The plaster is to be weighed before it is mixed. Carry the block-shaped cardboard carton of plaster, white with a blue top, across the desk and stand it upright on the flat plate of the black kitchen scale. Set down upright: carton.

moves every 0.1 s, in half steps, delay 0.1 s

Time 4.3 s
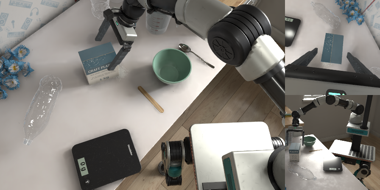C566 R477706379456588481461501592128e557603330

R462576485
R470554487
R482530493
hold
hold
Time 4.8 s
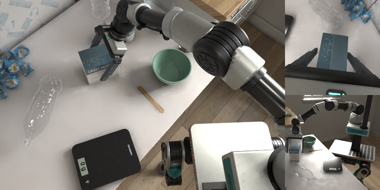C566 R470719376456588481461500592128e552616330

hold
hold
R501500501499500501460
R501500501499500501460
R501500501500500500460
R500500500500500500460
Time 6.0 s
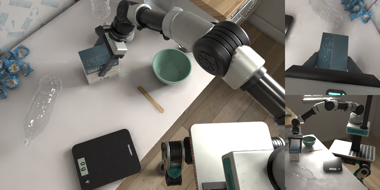C566 R470719376456587481461501592085e553616330

R499428501
R500430503
R501448501
hold
hold
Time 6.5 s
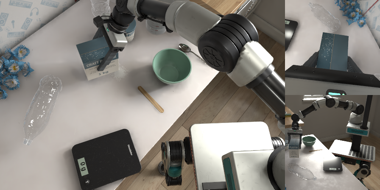C566 R470707376456588481461501592085e553609329

R500490500
R500492500
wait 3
R504490482
R508488458
R514484424e497422460
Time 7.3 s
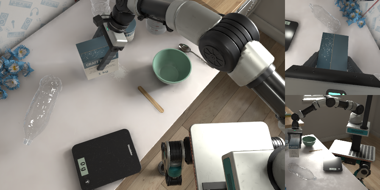C566 R470707376455587481461500592085e554607329

R518484397500502500500
R522484375
R526486363500502500500
R527488358499502499500
R527492356499502499500
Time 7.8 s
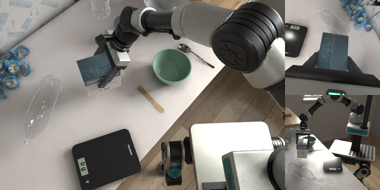C566 R473705352454587482463499593085e555585316

R527494356499502499500
R526494354499502499500
R524494356
R524494356499502499500
R526496357
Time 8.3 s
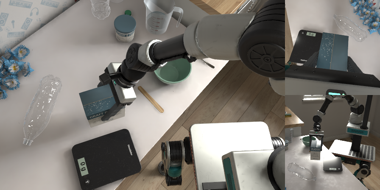C566 R478705324454587483465500594085e558574307

R526500360500502500500
R523508377497500500500
R520518397497500500500
R519526421
R514532443
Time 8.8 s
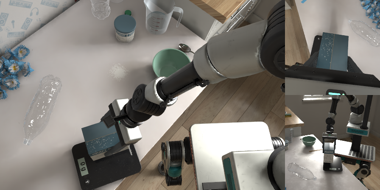C566 R482707295454588484467500594085e562571309

R510532465
R503528483
R501520490
R500510497
hold
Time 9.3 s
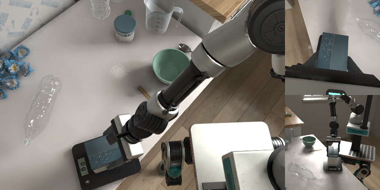C566 R483714288454587484466500594085e564582323

hold
hold
R501504499500502500540
R501504499500502500540
R501504499500502500540
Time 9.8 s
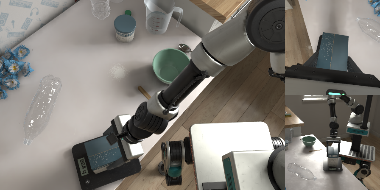C566 R483714288454587483466500594097e565583325

R501502501500500500520
hold
R507486504
R516466507
R531436511
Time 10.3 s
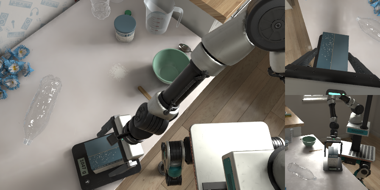C566 R484715288454587483466500594128e565583325

R545412514501500499500
R552392518
R552380518
R548392517
R541416512499502499500
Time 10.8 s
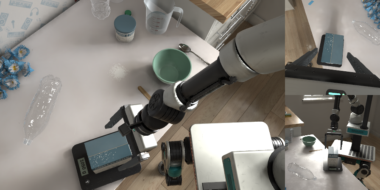C566 R493694292454587484466499594128e575556296

R527450507
R513476504
hold
hold
hold
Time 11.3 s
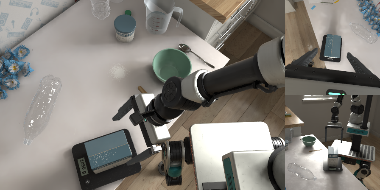C566 R498685293454587484467500594128e580551290

hold
hold
hold
hold
hold
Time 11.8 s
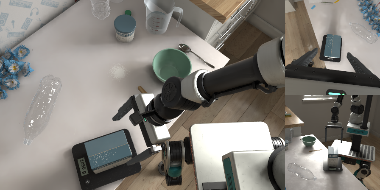C566 R498685293454588484467500594128e579551290

hold
hold
hold
hold
hold
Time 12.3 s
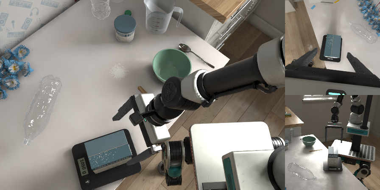C566 R498685293454588484467500594128e579551290

done
